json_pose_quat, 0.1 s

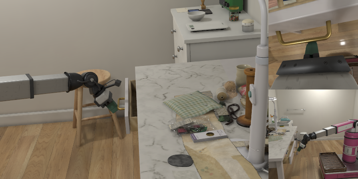R 775 329 13, 56 0 -83, 0 -100 0, 0. Camera 907 -1553 856, -2 93 -37, 100 -1 -8
{"arm": {"position": [0.775, 0.329, 0.013], "rotation": [0.001, 0.955, -0.002, 0.295], "gripper": 0.000}}

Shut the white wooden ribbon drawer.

{"arm": {"position": [0.814, 0.329, 0.013], "rotation": [0.000, 0.955, -0.002, 0.297]}}
